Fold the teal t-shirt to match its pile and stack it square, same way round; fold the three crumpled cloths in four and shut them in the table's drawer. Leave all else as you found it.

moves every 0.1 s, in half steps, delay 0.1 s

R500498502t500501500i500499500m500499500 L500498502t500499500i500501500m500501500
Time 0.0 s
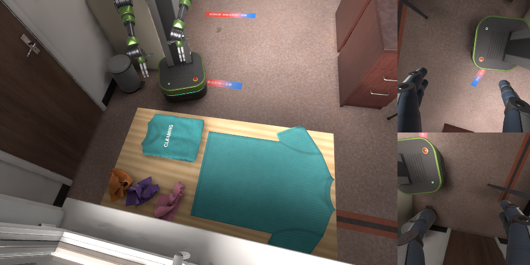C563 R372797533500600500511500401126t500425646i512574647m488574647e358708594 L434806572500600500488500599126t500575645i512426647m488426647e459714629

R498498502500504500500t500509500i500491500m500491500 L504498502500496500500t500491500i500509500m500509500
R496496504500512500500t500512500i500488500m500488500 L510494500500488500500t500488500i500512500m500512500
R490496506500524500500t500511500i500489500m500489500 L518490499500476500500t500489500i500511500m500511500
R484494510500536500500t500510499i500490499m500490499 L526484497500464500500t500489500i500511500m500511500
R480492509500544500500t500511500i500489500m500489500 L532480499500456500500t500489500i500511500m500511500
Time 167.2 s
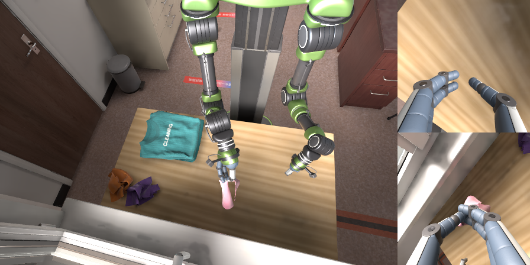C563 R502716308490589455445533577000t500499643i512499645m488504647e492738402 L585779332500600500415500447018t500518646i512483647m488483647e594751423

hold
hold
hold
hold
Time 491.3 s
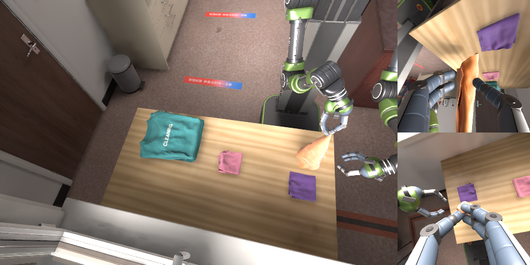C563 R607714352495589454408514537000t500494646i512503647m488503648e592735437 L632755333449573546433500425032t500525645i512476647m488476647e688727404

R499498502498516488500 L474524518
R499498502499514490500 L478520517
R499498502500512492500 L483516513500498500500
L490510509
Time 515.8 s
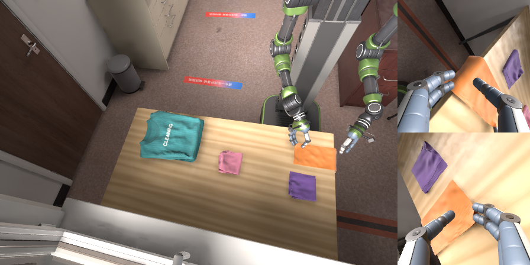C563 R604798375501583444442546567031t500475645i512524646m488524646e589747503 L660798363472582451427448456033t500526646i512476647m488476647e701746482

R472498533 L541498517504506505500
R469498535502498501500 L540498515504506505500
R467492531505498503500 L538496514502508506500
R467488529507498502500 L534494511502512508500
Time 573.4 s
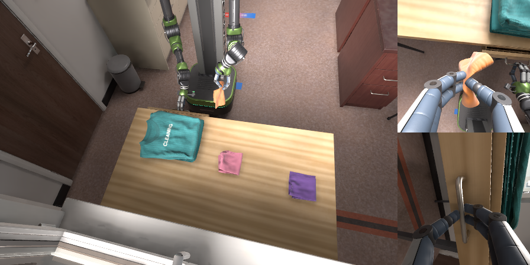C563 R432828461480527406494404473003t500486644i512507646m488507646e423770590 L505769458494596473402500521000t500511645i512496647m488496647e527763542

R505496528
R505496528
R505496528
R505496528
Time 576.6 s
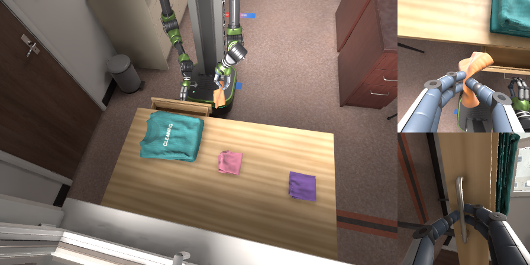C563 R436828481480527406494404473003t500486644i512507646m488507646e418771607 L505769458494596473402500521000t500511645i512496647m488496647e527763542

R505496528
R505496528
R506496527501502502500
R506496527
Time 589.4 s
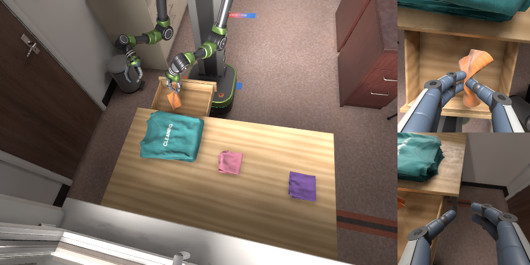C563 R361777490485570430401487509027t500477646i512521647m488521647e407769588 L429787472497599484402500521000t500511645i512496647m488496647e499758541

R440482508500516485500 L435518514503500501500
R462488506499510490500 L459512511
L481506506
R497496503
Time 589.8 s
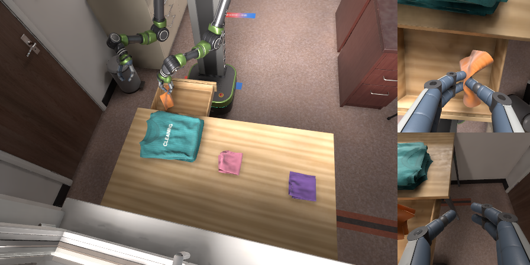C563 R350774492486572432402497518027t500477646i512521647m488521647e401767585 L416791474497599486402500521000t500511645i512496647m488496647e493755540

hold
hold
hold
hold
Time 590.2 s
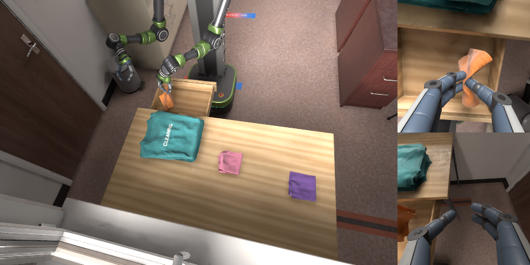C563 R349774492486571432402498518027t500477646i512521647m488521647e400767585 L416791474497599486402500521000t500511645i512496647m488496647e492755540

L504496501
R504498501
hold
hold
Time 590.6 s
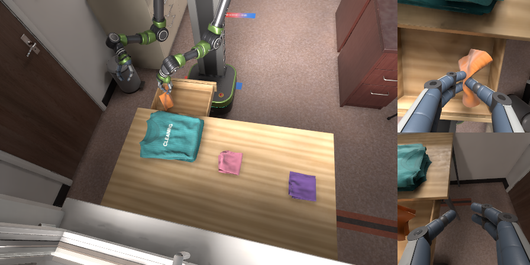C563 R349774492486571432402498518027t500477646i512521647m488521647e401767585 L416791474497599486402500521000t500511645i512496647m488496647e492755540

hold
hold
hold
L504504499
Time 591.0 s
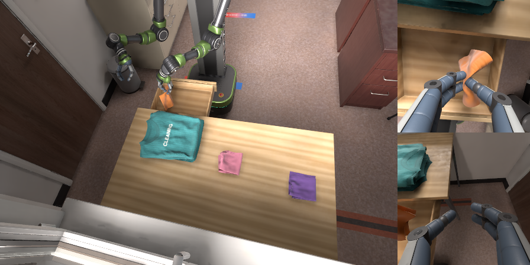C563 R349774492486571432402498518027t500477646i512521647m488521647e401767585 L416791474497599486402500521000t500511645i512496647m488496647e492755540

L503512497503500501500
L506522492
L505528490505500503500
L508532487504500505500
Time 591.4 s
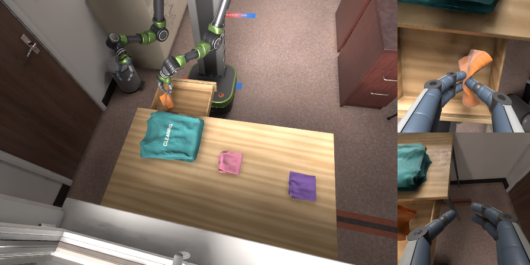C563 R349774492486571432402498518027t500477646i512521647m488521647e401767585 L416793473497599487402499521000t500511645i512496647m488496647e493755540

L512532486504502505500
L519530486502500508500
L523526486502500508500
L526524488502500508500
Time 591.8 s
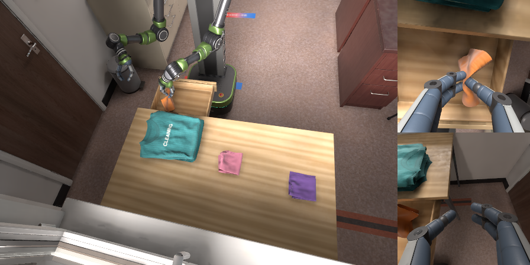C563 R349774492486571432402498518027t500477646i512521647m488521647e401767585 L417798471494599489402497522000t500511645i512496647m488496647e494755538

L527524487500500508500
L530526489500500508500
L531526490500502508500
L531524490500502508500
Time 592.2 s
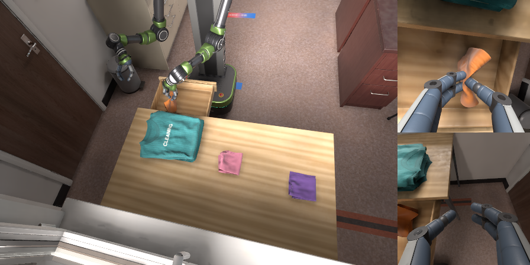C563 R349774492486571432402498518027t500477646i512521647m488521647e401767585 L421803469490599490403492521000t500511645i512496647m488496647e497757539

L529524491500500508500
L529526491500500508500
L531526492500500508500
L531524492500500508500
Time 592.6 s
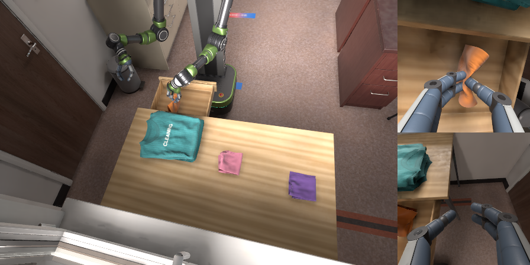C563 R349774492486571432402498518027t500477646i512521647m488521647e401767585 L426807467485598490403487522000t500511645i512496647m488496647e501758539

L532524494500500508500
L530524495500500508500
L529526493500500508500
L529526493500500508500
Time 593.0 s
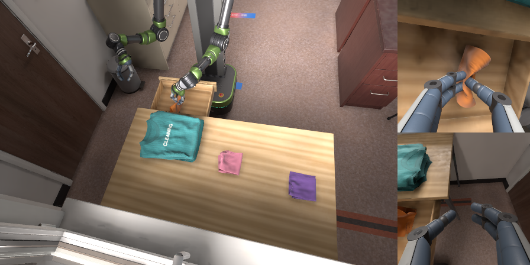C563 R349774492486571432402498518027t500477646i512521647m488521647e401767585 L431812466480598491404483522000t500511645i512496647m488496647e504760540

L530526495500502508500
L530526495500502508500
L530526495500502508500
L530526495500500508500
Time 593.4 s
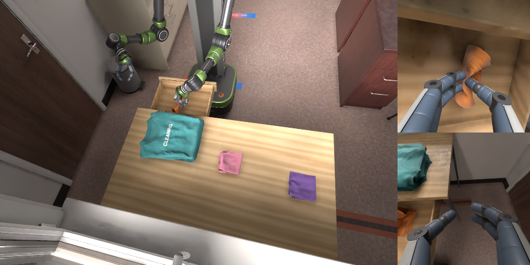C563 R349774492486571432402498518027t500477646i512521647m488521647e401767585 L435816464476597492405478522000t500511645i512496647m488496647e507761541

L530526495502500508500
L530526495502500508500
L530526497502500508500
L530526497500500508500
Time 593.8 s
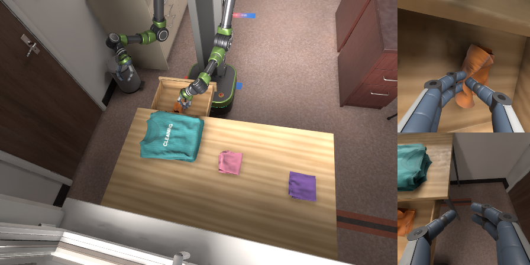C563 R349774492486571432402498518027t500477646i512521647m488521647e401767585 L440821463471596493406474522000t500511645i512496647m488496647e510761541

L530526497500500506500
L530524495500500506500
L530524495502500508500
L526520496
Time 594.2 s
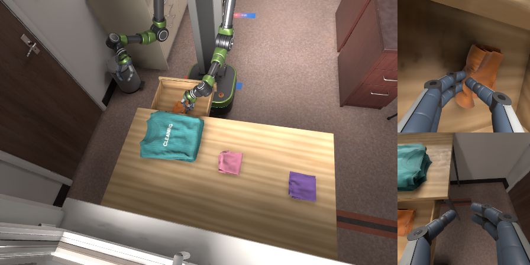C563 R349774492486571432402498518027t500477646i512521647m488521647e401767585 L444825462468594493407470522000t500511645i512496647m488496647e512762541

L522516497502500506500
hold
hold
hold
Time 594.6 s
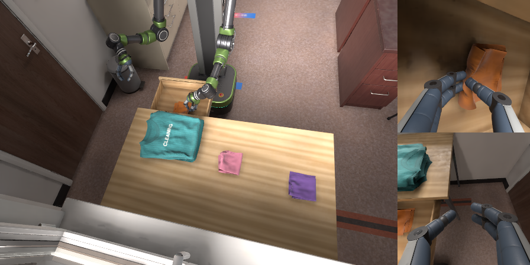C563 R349774492486571432402498518027t500477646i512521647m488521647e401767585 L448828462464593494408466522000t500511645i512496647m488496647e514761540

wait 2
L503498501500502506500
L504498501502502512500
L508498500503502518500
L508498498505502522500
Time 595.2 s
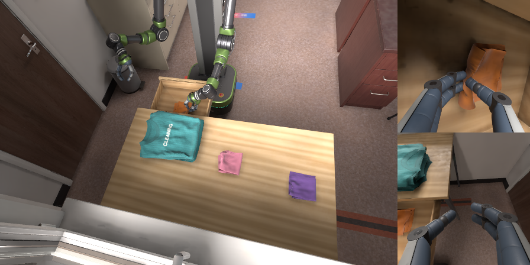C563 R349774492486571432402498518027t500477646i512521647m488521647e401767585 L448828462462592495409464522000t500511645i512496647m488496647e514761540

L508498500504502526500
L508498498505502528500
L510498499505502528500
L508498500504502526500
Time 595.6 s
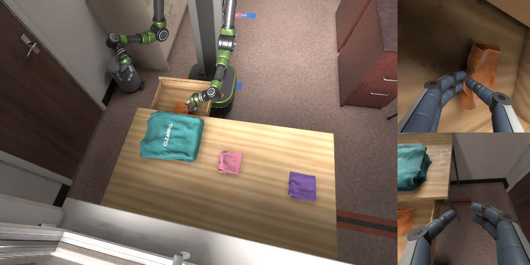C563 R349774492486571432402498518027t500477646i512521647m488521647e401767585 L449828461450586497415451522000t500511645i512496647m488496647e516761537

L508498500505502522500
L504498501503502516500
L504498499501500510500
L503498501
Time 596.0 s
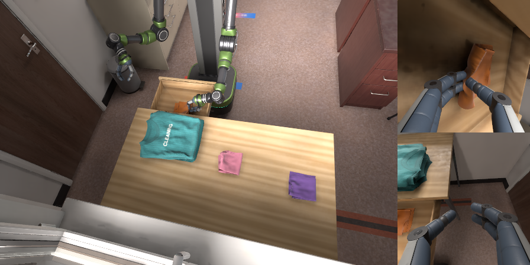C563 R349774492486571432402498518027t500477646i512521647m488521647e401767585 L450828461439579500423440522000t500511645i512496647m488496647e517759534

hold
hold
hold
hold
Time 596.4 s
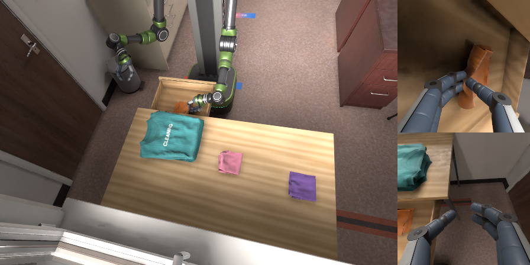C563 R349774492486571432402498518027t500477646i512521647m488521647e401767585 L450828461437578500424439522000t500511645i512496647m488496647e517759533

L499500503
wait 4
Lt500487494i500509495m500509495
Lt500498498i500497498m500497498
Lt500509500i500485500m500485500
